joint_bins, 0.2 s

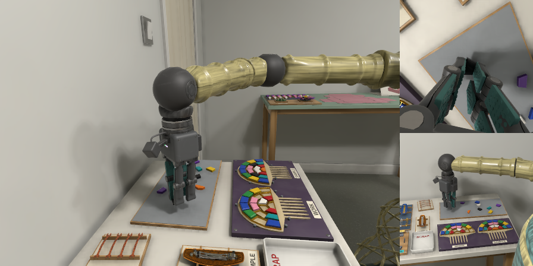R joints 93 -4 87 63 93 88 25, 814 272 54, 1 0 -100, 66 -75 0, 14. Torso joints 526. Camera 689 742 338, 16 -94 -29, -99 -15 -4

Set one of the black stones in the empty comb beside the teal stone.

131 133 127 151 130 127 208 26 127
